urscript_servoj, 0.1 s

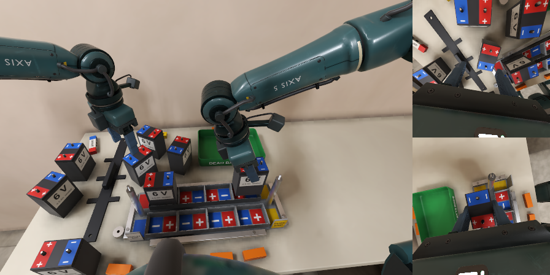R joints 116 25 -122 114 -77 88 -5, 376 -173 125, -4 -42 -91, -100 10 0, 47. L joints 117 27 -123 91 -65 71 5, 497 136 147, 0 0 -100, -74 -68 0, 67. Torso joints 351. Base. Head -10 42. Camera 112 -15 485, 73 -13 -67, -17 -98 0
servoj([2.0327, 0.4410, -2.1294, 1.9953, -1.3431, 1.5377, -0.0896]) # right
rq_move(146) # right
servoj([2.0428, 0.4639, -2.1551, 1.5847, -1.1313, 1.2371, 0.0924]) # left
rq_move(100) # left
set_torso([0.351])
set_base([0.000, 0.000, 0.0000])
set_head([-0.1752, 0.7333])

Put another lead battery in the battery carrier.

servoj([1.9951, 0.4290, -2.1465, 1.9913, -1.3784, 1.5133, -0.0712]) # right
rq_move(169) # right
servoj([2.0286, 0.4189, -2.1399, 1.5603, -1.1188, 1.2427, 0.1140]) # left
set_base([0.000, 0.000, -0.0001])
